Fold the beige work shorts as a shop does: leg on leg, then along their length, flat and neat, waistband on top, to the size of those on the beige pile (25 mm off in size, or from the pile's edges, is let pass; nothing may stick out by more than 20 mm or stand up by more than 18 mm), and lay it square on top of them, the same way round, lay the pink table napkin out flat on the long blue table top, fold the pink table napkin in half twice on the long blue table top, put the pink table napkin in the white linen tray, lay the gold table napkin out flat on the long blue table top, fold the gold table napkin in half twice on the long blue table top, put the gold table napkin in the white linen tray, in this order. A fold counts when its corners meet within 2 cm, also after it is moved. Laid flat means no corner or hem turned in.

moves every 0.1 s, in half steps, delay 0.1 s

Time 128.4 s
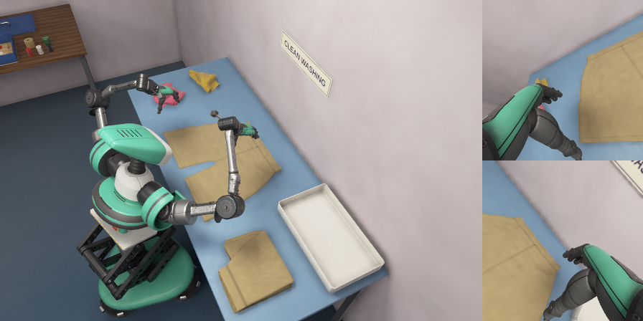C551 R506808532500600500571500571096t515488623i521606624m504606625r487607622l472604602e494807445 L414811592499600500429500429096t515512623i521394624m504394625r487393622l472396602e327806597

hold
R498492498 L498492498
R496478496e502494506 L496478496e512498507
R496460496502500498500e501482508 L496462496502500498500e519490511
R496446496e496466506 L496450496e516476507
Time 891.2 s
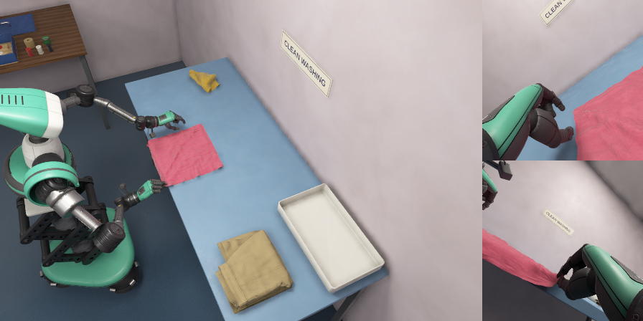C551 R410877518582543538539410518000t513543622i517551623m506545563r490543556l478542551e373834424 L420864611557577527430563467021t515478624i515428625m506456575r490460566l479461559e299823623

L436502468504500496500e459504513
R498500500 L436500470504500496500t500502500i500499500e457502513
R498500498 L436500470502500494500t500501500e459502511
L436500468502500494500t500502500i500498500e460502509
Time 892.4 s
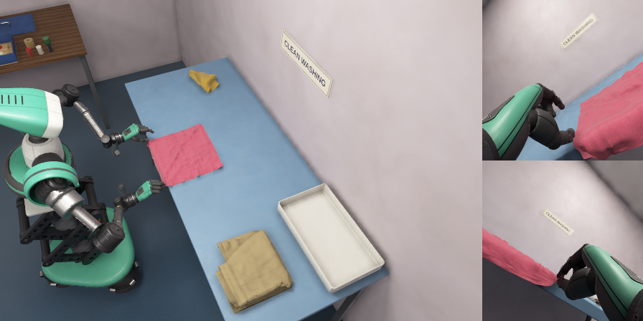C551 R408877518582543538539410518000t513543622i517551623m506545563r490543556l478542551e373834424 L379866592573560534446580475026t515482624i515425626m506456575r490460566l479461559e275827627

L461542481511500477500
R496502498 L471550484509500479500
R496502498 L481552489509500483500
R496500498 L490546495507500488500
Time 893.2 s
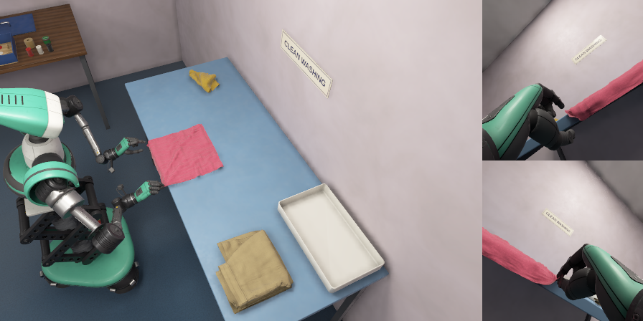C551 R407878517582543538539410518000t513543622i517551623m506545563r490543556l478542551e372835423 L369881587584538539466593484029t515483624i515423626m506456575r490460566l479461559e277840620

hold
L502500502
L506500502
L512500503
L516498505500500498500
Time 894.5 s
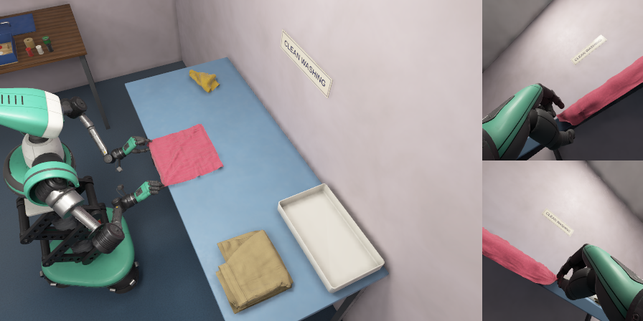C551 R407878517582543538539410518000t513543622i517551623m506545563r490543556l478542551e372835424 L379882590585535539468594485028t515483624i515423626m506456575r490460566l479461559e282840619

L498480498t500497500i500504500m500501500r499500500l500500501
L496480498t500502500i500504500r500500501l500500501
L496484500i499502501r500500501l500500501
L496492502t500496499i500504499
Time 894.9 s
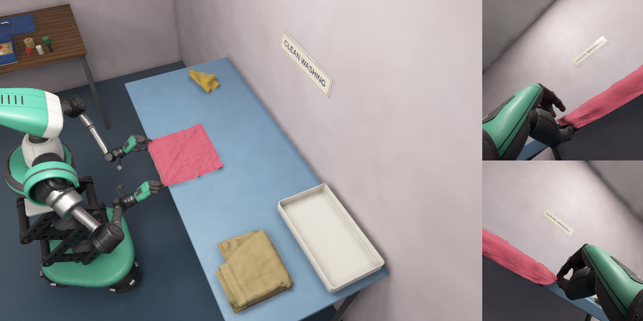C551 R407878517582543538539410518000t513543622i517551623m506545563r490543556l478542551e372835424 L379879590585535539469594485019t516478624i516431625m506457573r490460565l479461559e282839620

Lt501482497i502514496m500500498r500500497l500500498
L498498500t500499500i500501500m500499500r500500499l501500500
Lt499499501r500500501l500500501
L500498500t500496500i500502500m500499500r500500501l501500500
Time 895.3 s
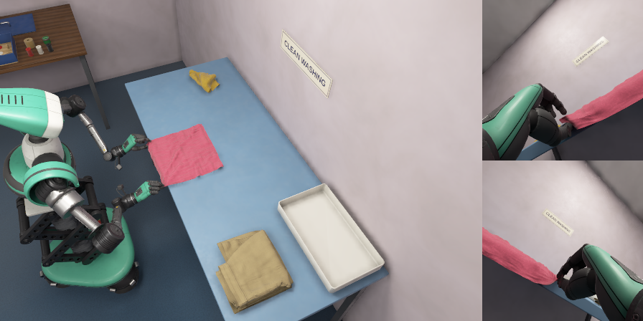C551 R407878517582543538539410518000t513543622i517551623m506545563r490543556l478542551e372835424 L379877590585535539469594485008t516471623i517439623m506457573r490460565l479461559e281839620

Lt501481495i502517494m500500497r500500497l500500498
Lt500500501i499498501m500500501r500500501l501500500
Lr500500501l500500501
Lt499509502i498488503m500500502
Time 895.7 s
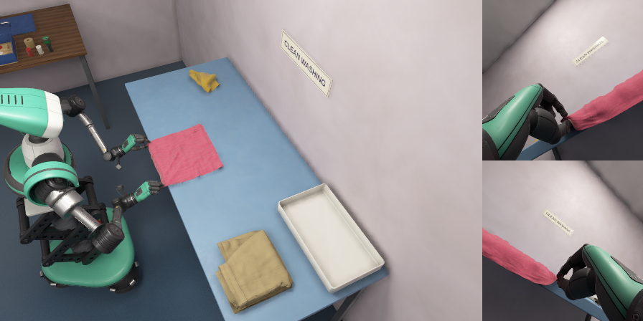C551 R407878517582543538539410518000t513543622i517551623m506545563r490543556l478542551e372835424 L378877590585535539468594485000t515465622i517446622m507456572r490460564l479461558e281839620

Lt500507501
hold
hold
Lt500498500
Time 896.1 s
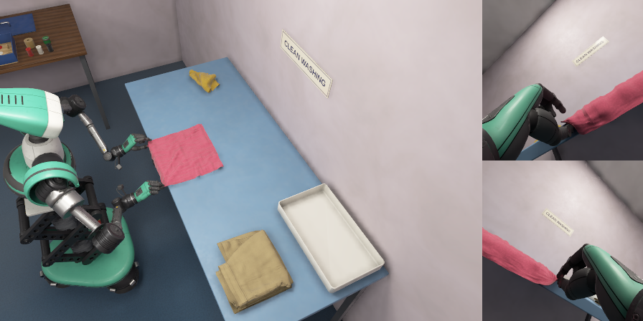C551 R407878517582543538539410518000t513543622i517551623m506545563r490543556l478542551e372835424 L379877590585535539469594485015t515475625i515434625m507456575r490460566l479461560e281839620

L500502498t500495499i500501500
L498502498t500488497i501507498m500500498r500500499l500500499
L498502498t502479494i503517495m500500497r500500497l500500497
L498502500t502479493i503519493m500500497l501500497
L498502500t503477491i504521491m500500497r500500497
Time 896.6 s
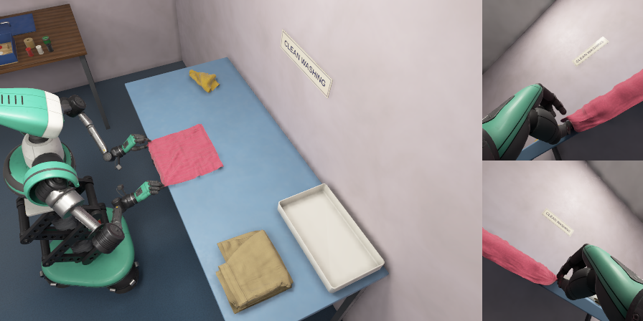C551 R407878517582543538539410518000t513543622i517551623m506545563r490543556l478542551e372835424 L378877590585535539469594485001t515465622i516442623m507456573r490460565l479461559e281839620

L498502500t503476489i504521490m500500497r500500497l501499497
Lm500500497
Lt503475488i504522489m500500497r500500497
Lt503474488i505523488m500500497r500500497l500500498
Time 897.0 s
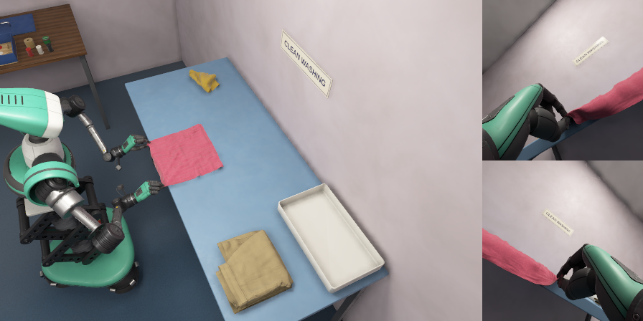C551 R407878517582543538539410518000t513543622i517551623m506545563r490543556l478542551e372835424 L378878590585535539469594485000t516460622i517446622m507456569r490460561l479460555e281839620

Lm500500497l500500498
L500500500t503474487i505525487m500500497r500499497l500500498
Lt503473487m500500497l500499498
Li505526486
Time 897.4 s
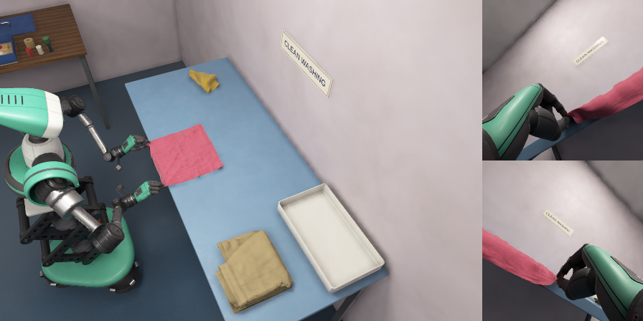C551 R407878517582543538539410518000t513543622i517551623m506545563r490543556l478542551e372835424 L378878590585535539469594485000t516460622i517445623m507456566r490460558l479460553e281839620

Lt503472486m500499498r499499499
Lt504472486i506527486l500499499
Lr499498499
hold
L500500500t504470485i506527485
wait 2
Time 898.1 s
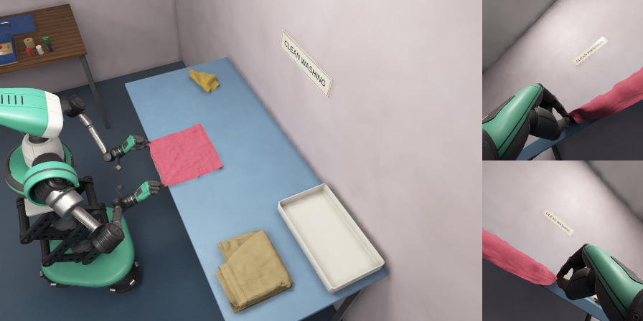C551 R407878517582543538539410518000t513543622i517551623m506545563r490543556l478542551e372835424 L378878590585535539469594485000t516460623i517446624m507455562r490457556l478458551e281839620

R502496500 L502496500498500502500i506528485
R502492500498500504500 L502492500496500506500
R506484502497502508500 L504484504495500512500
R510478503495502510500 L507476508495500516500t504469484i506528484
R518470507495500510500 L511466509491500521500
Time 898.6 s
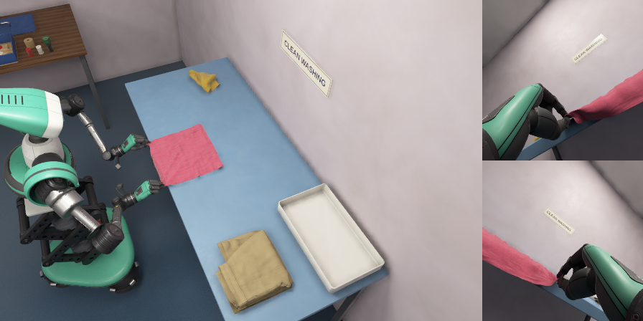C551 R407877517581546537541411519000t513543622i517551623m506545563r490543556l478542551e373834423 L378877590583540538464592483000t516461623i517447624m507455562r490457556l478458551e280837621

R525464508495500512500 L517460513489498523500
R525464508493500516500 L517462511489500523500e495462520
R525462508491500521500 L517462511489500523500
R527462510489500523500 L521462513489500523500
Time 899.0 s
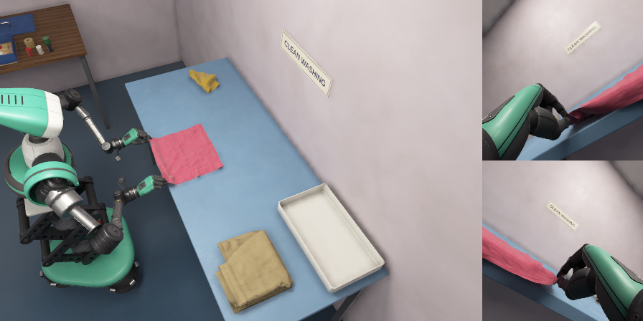C551 R412870519576555535550416523000t512544622i517551624m506545563r490543556l478542551e374829420 L381870592576555535450584477000t516461623i517447624m507455562r490457556l478458551e277830625

R529460514489500523500e512462495 L525460514489500523500
R531460514489500523500 L529460516489500523500
R531460516489500523500 L531460516489500523500
R533464514489500523500 L531462516489500521500
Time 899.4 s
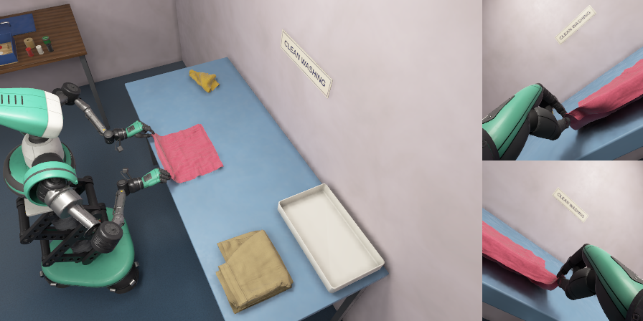C551 R417862521566569530563427529000t512544621i517552624m506545563r490543556l478542551e376821418 L386863594566569531437572471000t516461623i517447624m507455562r490457556l478458551e277823628

R535464514489500521500 L531462516489500521500
R533468514489500523500t507526487 L531468516489500523500
R531470514489500523500 L529472516489500523500
R531472514489500523500 L529472516489500523500
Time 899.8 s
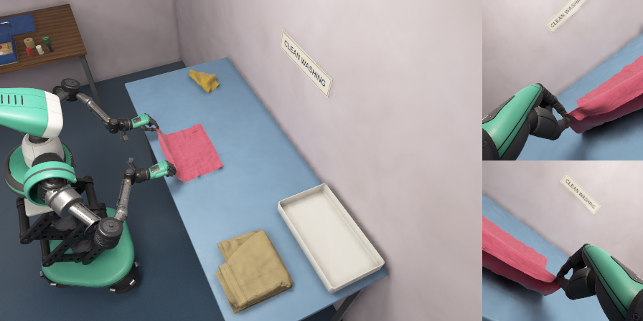C551 R424856524554581525573441534000t512545621i517552624m506545563r490543556l478542551e378816419 L392856597554581525427559466000t516461623i517447624m507455562r490457556l478458551e281818629

R531474516490500525500i506471483 L531472516490500525500
R533476516488500525500e522470527 L533474516488500525500
R535474516487500523500 L533476516487498523500e538472498
R537474518489500523500t507526486i506471483 L533474518487498523500
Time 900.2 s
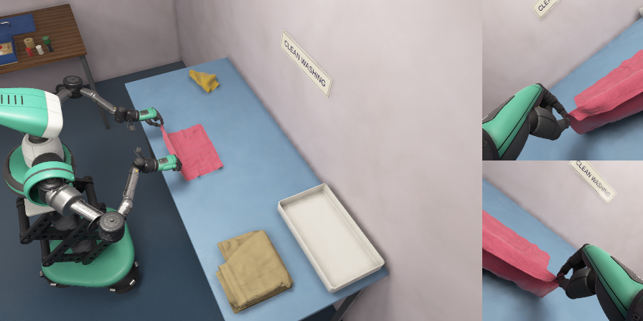C551 R430851527539590518582457538000t512545621i517552624m506545563r490543556l478542551e382810424 L398851600539590518418543463000t516461623i517447624m507455562r490457556l478458551e287813629

R537474518490500525500 L533474518489500523500
R533478516489500523500 L533478514489500521500
R529480514491500519500 L529482514491500519500
R523486511495500512500 L523486511493500514500
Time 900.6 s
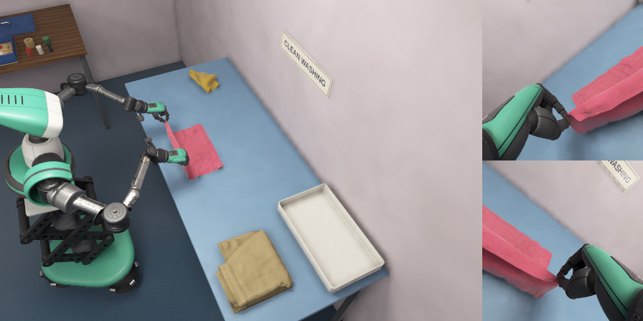C551 R437846530523597511588474541000t512545621i517552624m506545563r490543556l478542551e386806431 L405846604523597511412526459000t516461623i517447624m507455562r490457556l478458551e295808628

R516490507497500508500 L514488507497500508500
R508494503 L506492504498500504500
hold
L500500500
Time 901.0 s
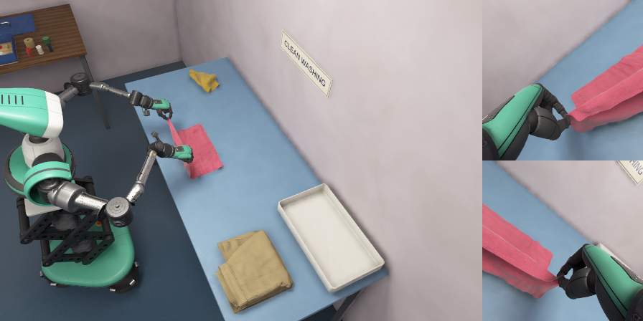C551 R441844532516598508589482541000t512545621i517552624m506545563r490543556l478542551e388804435 L408844605516598508411518459000t516461623i517447624m507455562r490457556l478458551e300807627

hold
hold
L498500500
R498498498 L496500498 B501500500
R494498496 L494500498 B503500500
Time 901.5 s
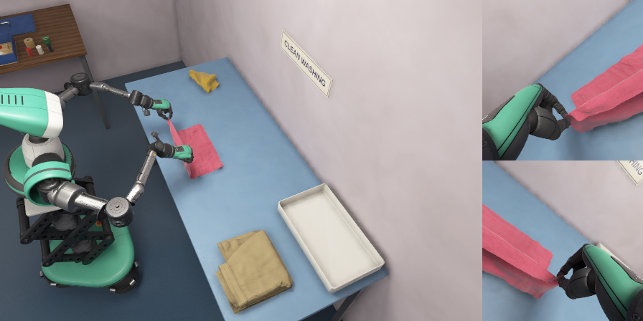C551 R441844532517598508589482541000t512545621i517552624m506545563r490543556l478542551e388804435 L408844605516598508411518459000t516461623i517447624m507455562r490457556l478458551e300807627

R492500497 L492500497 B504500500
R492502497498500502500 L492500495 B505500500
R488500495 L488500493 B507500500
R484496493 L484498493 B509500500
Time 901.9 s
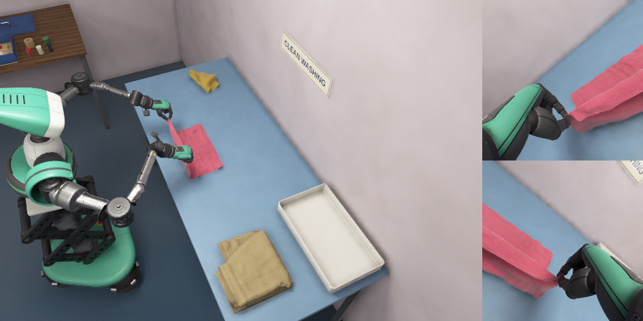C551 R441844532516598507589483542000t512545621i517552624m506545563r490543556l478542551e389804435 L408844605516598508411518459000t516461623i517447624m507455562r490457556l478458551e300807628

R483500491 L484498493 B510500500
R481502489 L481500491 B511500500
R479500489 L479500489 B512500500
R475498490 L477498489 B513500500
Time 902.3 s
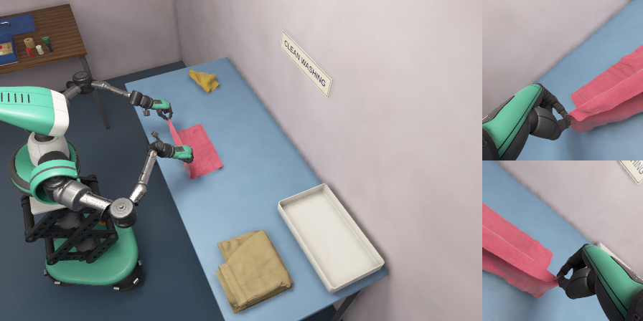C551 R441844532516598507589483542000t512545621i517552624m506545563r490543556l478542551e392804434 L408844605516598508411518459000t516461623i517447624m507455562r490457556l478458551e301807630

R473498488 L475498488 B514500500
R473500486e493492482 L473500486 B515500500
R473500486 L471500488 B515500500
R471500486 L471500488 B516500500
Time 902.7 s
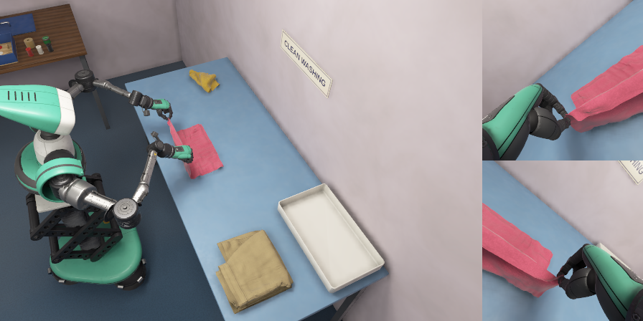C551 R441844532516598507589482542000t512545621i517552624m506545563r490543556l478542551e396804433 L408844605516598508411518459000t516461623i517447624m507455562r490457556l478458551e303807634

R469500486 L469500486e482492505 B517500500
R469500486 L469500484 B517500501
R471500486 L471500484 B517500501
R469498484 L469498486 B517500500
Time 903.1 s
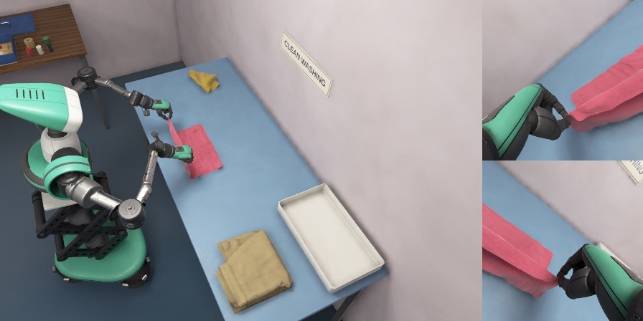C551 R441844532516598507589483542000t512545621i517552624m506545563r490543556l478542551e400803433 L408844605516598508411518459000t516461623i517447624m507455562r490457556l478458551e305806638

R469498484 L469498486 B517500500
R469500486 L469500486 B517500500
R471500486 L471500484 B517500500
R471500486 L471500486 B516500500
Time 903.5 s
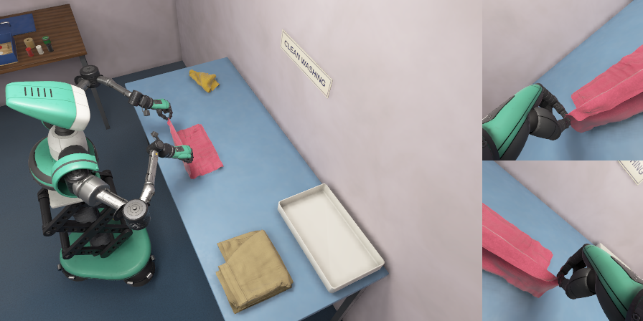C551 R441844532516598507589482542000t512545621i517552624m506545563r490543556l478542551e405803432 L408844605516598508411518459000t516461623i517447624m507455562r490457556l478458551e308806642

R471500486 L473500486 B516500500
R471498486 L473498486 B515500500
R475500488 L475498488 B514500500
R477500489500502500500 L477500489 B513500500
